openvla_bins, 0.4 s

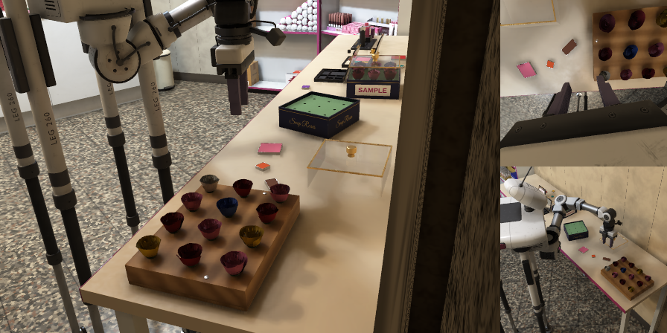R -21 -124 932, 6 89 45, -22 45 -87, 48. Base. Camera 510, -6 -89 -44

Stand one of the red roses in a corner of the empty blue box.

128 174 94 126 92 111 112 128 128 128
